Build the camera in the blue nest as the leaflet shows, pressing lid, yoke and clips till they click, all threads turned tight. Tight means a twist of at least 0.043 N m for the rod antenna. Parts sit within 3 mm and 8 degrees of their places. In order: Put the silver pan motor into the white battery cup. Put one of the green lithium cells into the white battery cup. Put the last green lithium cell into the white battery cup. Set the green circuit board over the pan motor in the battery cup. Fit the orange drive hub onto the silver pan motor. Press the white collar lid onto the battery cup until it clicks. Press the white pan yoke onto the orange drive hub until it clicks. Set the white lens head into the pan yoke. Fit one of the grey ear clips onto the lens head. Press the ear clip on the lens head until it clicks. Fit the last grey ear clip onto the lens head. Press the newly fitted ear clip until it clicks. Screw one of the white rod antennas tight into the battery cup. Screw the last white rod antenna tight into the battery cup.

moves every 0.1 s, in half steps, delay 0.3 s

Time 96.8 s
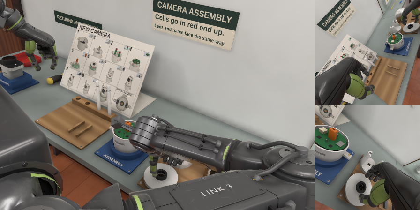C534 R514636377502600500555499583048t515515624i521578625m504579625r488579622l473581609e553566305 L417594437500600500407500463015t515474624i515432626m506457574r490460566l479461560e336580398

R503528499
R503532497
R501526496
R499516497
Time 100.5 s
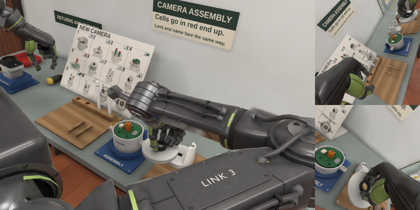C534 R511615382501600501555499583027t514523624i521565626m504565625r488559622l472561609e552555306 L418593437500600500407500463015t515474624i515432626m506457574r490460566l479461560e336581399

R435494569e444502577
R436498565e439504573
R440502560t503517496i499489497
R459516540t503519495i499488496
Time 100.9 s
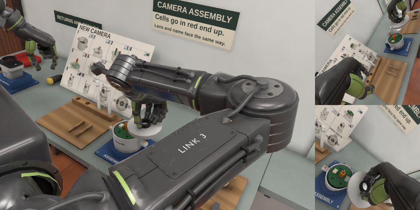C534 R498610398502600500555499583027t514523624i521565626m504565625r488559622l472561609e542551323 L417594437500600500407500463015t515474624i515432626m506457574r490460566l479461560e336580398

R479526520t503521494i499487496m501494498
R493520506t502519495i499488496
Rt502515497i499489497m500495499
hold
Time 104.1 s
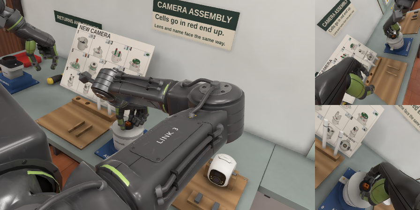C534 R487624411498600504555497584027t515523624i521566626m504566625r488559622l472561609e531560337 L418594437500600500407500463015t515474624i515432626m506457574r490460566l479461560e336580398

R501512498
R500520496t501518496i500488496
R501526496t501520495i499487496m500495499
R501528496t502523494m500494498
R501530496i499487496
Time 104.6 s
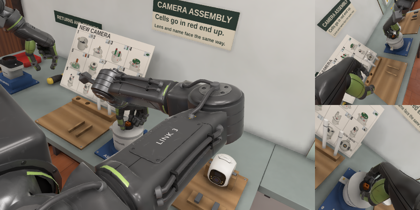C534 R487624411498600505555497584027t515523624i521565626m504565625r488559622l472561609e531561337 L417593437500600500407500463015t515474624i515432626m506457574r490460566l479461560e336580398

R501532496
hold
R504500501500500500500
hold
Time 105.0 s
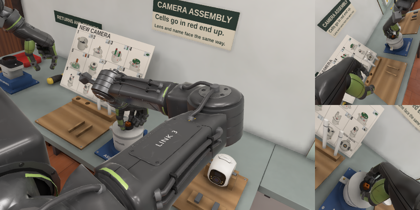C534 R486625411498600505555497584027t514523624i521565626m504566625r488559622l472561609e531562337 L417593436500600500407500463015t515474624i515432626m506457574r490460566l479461560e336580398

hold
hold
hold
hold
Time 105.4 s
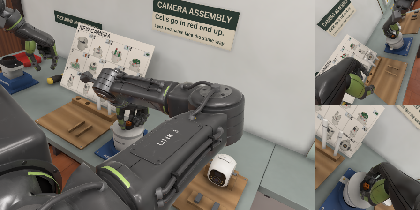C534 R487625411497600504555498584027t515523624i521565626m504565625r488559622l472561609e531562337 L417594437500600500407500463015t515474624i515432626m506457574r490460566l479461560e336580398

Rt501515497i500491498m500496499
Rt500503500i500498500m500499500
Rt500498500i500502500m500502500r500502500l500502500
Rt500497500i500504500m500504500r500504500l500504500
Rt500494500i500509500m500508500r500509500l500509500
Rt500482499i500520499m500519500r500521500l499523501
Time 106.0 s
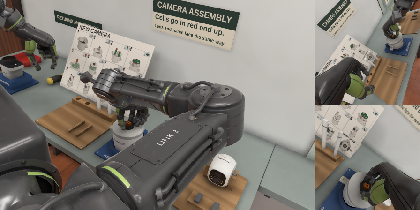C534 R487624411498600505555497583028t515522624i521566626m503566625r488559622l472561609e531562337 L417594437500600500407500463015t515474624i515432626m506457574r490460566l479461560e336580398

Rt501466498i500529499m500526500r500530501l499531497
Rt502460495i500531498m501535499r500537500l499530493
Rt502464491m501533497r500525500l501519493
Rt500489497m501527496r500515498l501511495
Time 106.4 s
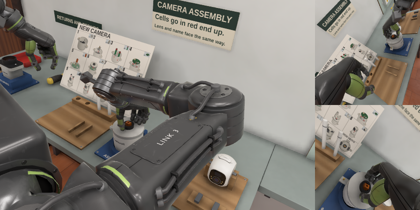C534 R487625412498600505555497584050t515514624i521580626m503578625r488574622l471578611e531562337 L417594437500600500407500463015t515474624i515432626m506457574r490460566l479461560e336580398

R499498497t499505502i500501500m500505500
Rt499511505m500494502
Rm500490503r500501500
hold
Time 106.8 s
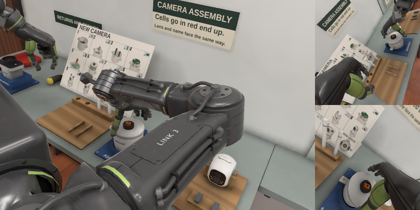C534 R487625411498600505555497584096t516477619i521606624m504616622r487605622l472604602e531562337 L417594437500600500407500463015t515474624i515432626m506457574r490460566l479461560e336580398

R501490496
R501466496t500501500
R508446495
R531442486
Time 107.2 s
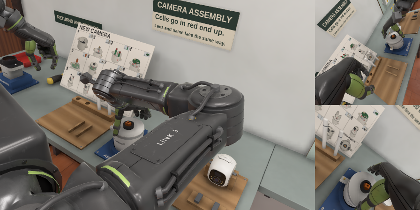C534 R487625411498600505555497584096t515487623i521605624m504607625r487607622l472604603e531562337 L417594437500600500407500463015t515474624i515432626m506457574r490460566l479461560e336580398

R557448479499500497500e534466462
R583466474497500497500e544472448
R599484472497500497500e546486443
R603502473496500499500e543502444
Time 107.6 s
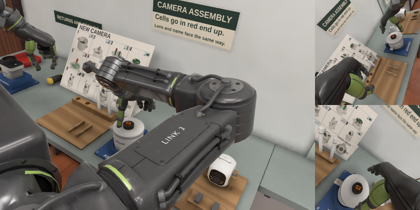C534 R491615410498600505555497584096t515488623i521605624m504606625r487607622l472604603e533557334 L417594437500600500407500463015t515474624i515432626m506457574r490460566l479461560e336580398

R599520476496500499500e537512450
R587548480
R574568486499500497500
R560580489
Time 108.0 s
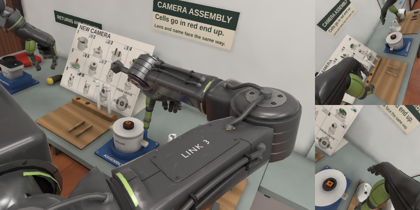C534 R512613404500600502555498584096t515488623i521605624m504606625r487607622l472604603e543554322 L418593437500600500407500463015t515474624i515432626m506457574r490460566l479461560e336580398

R546576492
R526566493e503532497
R512546496
R503520497
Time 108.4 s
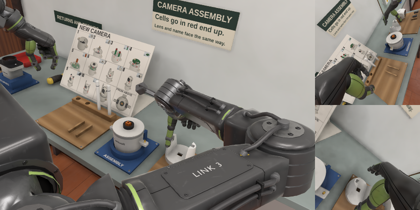C534 R528628402501600501555499584096t515488623i521605624m504606625r487607622l472604603e549562314 L418594437500600500407500463015t515474624i515432626m506457574r490460566l479461560e336580398

hold
hold
hold
hold
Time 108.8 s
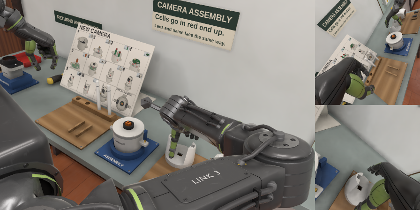C534 R530636402501600501555498584096t515488623i521605624m504606625r487607622l472604603e549567313 L417594437500600500407500463015t515474624i515432626m506457574r490460566l479461560e336581399

R499498497
hold
R499508497
R500524496500502500500
R500534496
R499532497
R501530498
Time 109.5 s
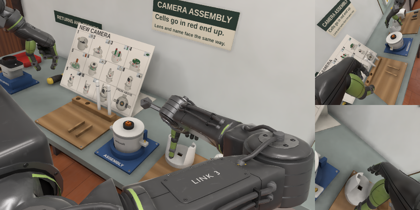C534 R530636402501600501555498584096t515488623i521605624m504606625r487607622l472604603e549568313 L417594437500600500407500463015t515474624i515432626m506457574r490460566l479461560e336581399

R501528498
R499520497
R499508497
hold
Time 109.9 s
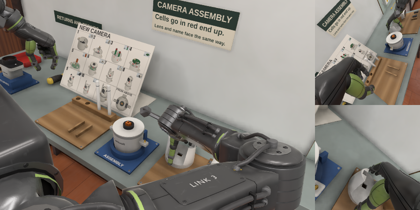C534 R530644402501600501555499583096t515488623i521605624m504606625r487607622l472604603e548572314 L418594437500600500407500463015t515474624i515432626m506457574r490460566l479461560e336581399

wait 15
R501496496t500506502i500497501m500496500r500496500l500497502
Rt500511502i500495501m500495500r500495500l500496502
Ri500495501m500495500r500495500l500496502
Rt500502501i500501500m500495500r500495500l500497501
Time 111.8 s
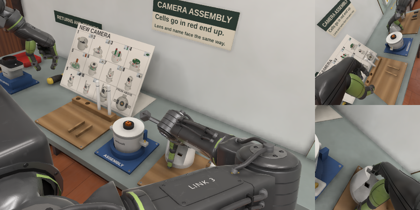C534 R530647402501600501555499583096t515488623i521605624m504606625r487607622l472604603e548574314 L417594437500600500407500463015t515474624i515432626m506457574r490460566l479461560e336581399

Rm500495500r500495500l500500501
Rt500502501m500495500r500495500l500501500
Rt500512502i500497501m500499500r500498500l500498501
R499494497t500532503i499487503m500494501
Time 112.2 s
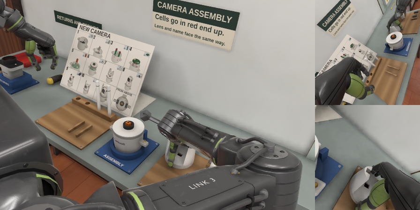C534 R530647402501600501555498583094t515491624i521602626m504601625r488601622l472599605e548574314 L417594437500600500407500463015t515474624i515432626m506457574r490460566l479461560e336581399

R499476497t501550499i499477504m500488500l500498501e503478499
R499452497t502553496i499472503m500483500
R499430497t502551496m500482500r500492501
R499418497t502550496
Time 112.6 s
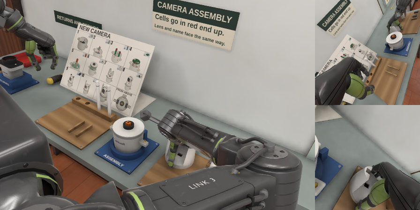C534 R530647402501600501555499583092t515494625i521602625m504601625r488597622l472597606e548574314 L417594437500600500407500463015t515474624i515432626m506457574r490460566l479461560e336581399

R497414497m501481500
R490418498e497450501
R467432498
R445448498
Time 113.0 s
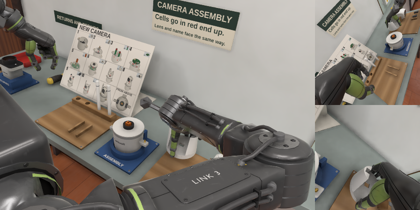C534 R530634402501600501556498583090t515496625i521601626m504601625r487596622l472597606e549566313 L417594437500600500407500463015t515474624i515432626m506457574r490460566l479461560e336581399

R427470500
R421488499
R417496498497500501500
R422496497e470496544
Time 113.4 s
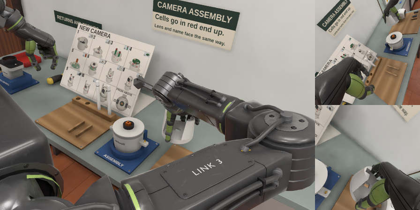C534 R525621401501600501555499583090t515496625i521601626m504601625r487596622l472597606e548557314 L418594437500600500407500463015t515474624i515432626m506457574r490460566l479461560e336581399

R434498498e473492537
R451498498500498500500
R474498496
hold
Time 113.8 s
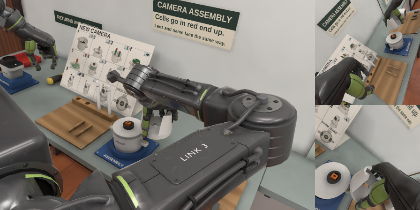C534 R506618402501600500556499583090t515496625i521601626m504601625r487596622l472597606e542556323 L417594437500600500407500463015t515474624i515432626m506457574r490460566l479461560e336581399

hold
hold
R481498510
R461500523501498503500t500550496i499472503r501494500
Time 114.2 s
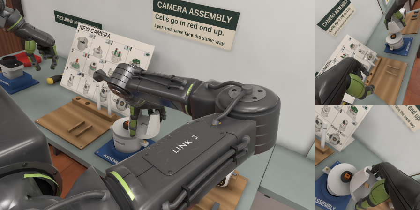C534 R499618402501600500555499584090t515496625i521601626m504601625r487596622l472597606e540556327 L417594437500600500407500463015t515474624i515432626m506457574r490460566l479461560e336581399

R450500530501496503500
R452500531501496503500
R461508523
R473516513500498500500r501496500e476508523
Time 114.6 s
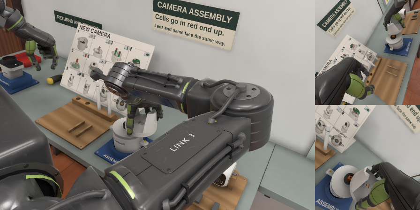C534 R495618404500600500554500584090t515496625i521601626m504601625r487596622l472597606e537557330 L418594437500600500407500463015t515474624i515432626m506457574r490460566l479461560e336581399

R488512504500498500500e487502512
hold
hold
hold
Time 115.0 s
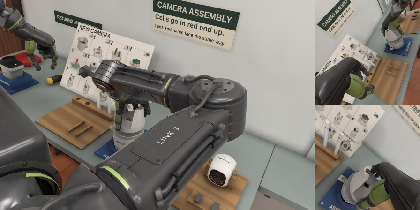C534 R487621410499600500552501585090t515496625i521601626m504601625r487596622l472597606e531559337 L417594437500600500407500463015t515474624i515432626m506457574r490460566l479461560e336581399

R499498497501502503500
R499500497503504503500
Rt502549496i498472503
R501500496
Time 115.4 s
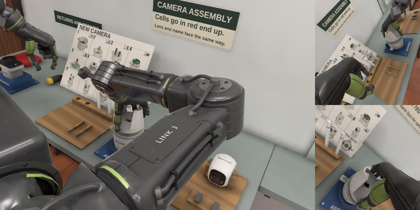C534 R486621410499600500552501585090t515496625i522601626m504601625r488597621l472597606e530559337 L418594437500600500407500463015t515474624i515432626m506457574r490460566l479461560e336581399

R501502498
R499506497
R499508497
R500508496
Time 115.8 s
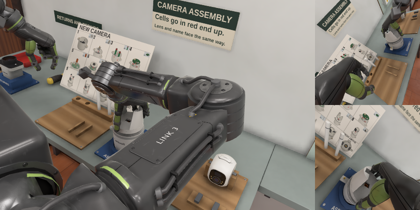C534 R486622411498600501554500584090t515496625i521601626m504601625r488597621l472597606e530559337 L417594437500600500407500463015t515474624i515432626m506457574r490460566l479461560e336581399

R500506496
hold
hold
hold
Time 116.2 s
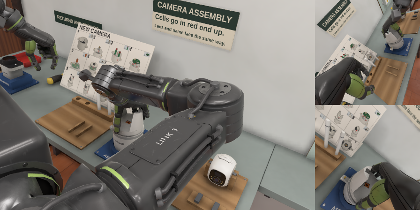C534 R486623411498600501554500584090t515496625i521601626m504601625r488597621l472597606e530561337 L417594437500600500407500463015t515474624i515432626m506457574r490460566l479461560e336581399

R501506498499504502500
R501510498499506502500e496520505
R501516496e496530505
R501524496498502499500e499532504
R501528496t503549497r500497501e497528503
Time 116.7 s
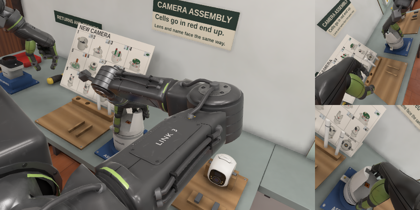C534 R486624411498600502554500584090t515496625i521601626m504601625r488597621l472597606e530561337 L417594437500600500407500463015t515474624i515432626m506457574r490460566l479461560e336581399

R501532496497502501500t503553495i499474503m500484500r500499501
R501532496
R501532496r500493501
R503532497
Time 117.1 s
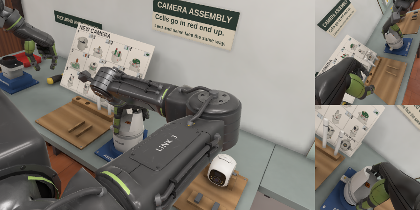C534 R486624411498600503556499583090t514496625i521601626m504601625r488597621l472597606e530565338 L417593436500600500407500463015t515474624i515432626m506457574r490460566l479461560e337581399

hold
R503524497
R503516497
R503508497
R503502497
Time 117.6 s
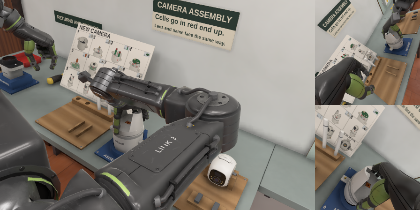C534 R486624411498600503556499583090t513496625i521602625m503601625r487597622l472597606e530566338 L417593436500600500407500463015t515474624i515432626m506457574r490460566l479461560e337581399

R503502497
hold
hold
Rt501527502i499487503m500492501r501497500
